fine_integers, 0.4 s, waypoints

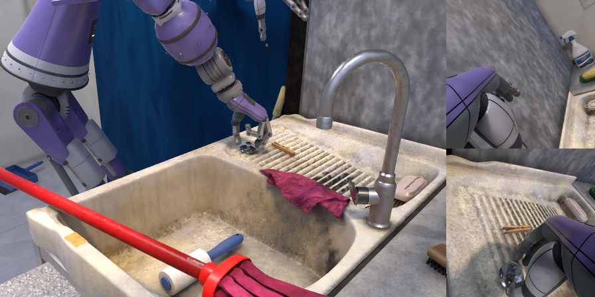R 507 -317 815, -7 8 -99, 100 -5 -8, 34, tips 15 23 125, 24 71 125, 6 71 125, -10 40 66. L 596 -204 1091, 45 -12 -88, -86 21 -47, 96, tips 15 12 123, 21 -106 124, 4 -106 125, -13 -107 122. Camera 420 -1316 1229, 2 92 -40, 100 -2 1
50686,-31733,81528,-22001,-20903,-34,3375,1504,2253,12474,2375,7116,12547,597,7141,12540,-1012,4005,6618,59577,-20391,109057,-17244,21984,-5494,9600,1506,1201,12308,2110,-10568,12423,400,-10622,12529,-1252,-10691,12154

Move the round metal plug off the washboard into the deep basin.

50596,-31721,81028,-22009,-20908,-117,3221,1511,2450,12475,2374,6967,12546,596,6997,12542,-1010,4002,6573,59541,-20379,109035,-17248,21989,-5492,9600,1502,1197,12309,2111,-10565,12424,397,-10618,12530,-1256,-10692,12154
